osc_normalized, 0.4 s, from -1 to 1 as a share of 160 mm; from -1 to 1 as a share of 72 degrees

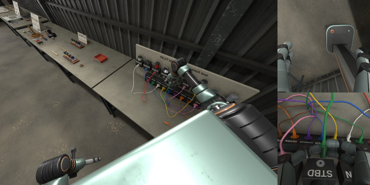R 469 -502 199, 7 -10 -99, 82 57 0, 6, tips 0 -13 129, 12 11 131, -12 11 130. L 232 247 131, 0 -1 -100, -9 -100 1, 126, tips 0 75 145, 12 -74 147, -12 -74 147. Base. Head -26 53. Camera 118 -34 798, 54 -26 -80, -44 -90 0

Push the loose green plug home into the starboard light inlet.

[0.037, -0.092, -0.120, -0.003, 0.000, -0.016, 1.00, 0.000, 0.000, 0.000, 0.000, 0.000, 0.000, 0.000, 0.000, 0.000, 0.000, 0.000, 0.000, 0.000, 0.000, 0.000, -1.00, 0.000, 0.000, 0.000, 0.000, 0.000, 0.000, 0.000, 0.000, 0.000, 0.000, 0.000, 0.000, 0.000, 0.000]
